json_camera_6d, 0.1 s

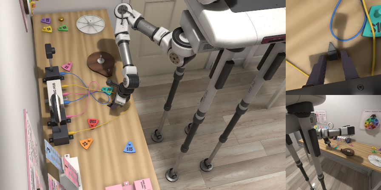R -152 49 1687, -44 50 75, 12 -79 60, 31. Camera 1408, 11 -60 -79
{"arm": {"position": [-0.152, 0.049, 1.687], "rotation": [-0.891, -0.350, -0.288, 0.117, -0.791, 0.600], "gripper": 0.031}}

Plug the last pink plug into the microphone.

{"arm": {"position": [-0.161, 0.023, 1.659], "rotation": [-0.892, -0.359, -0.275, 0.135, -0.792, 0.595], "gripper": 0.031}}
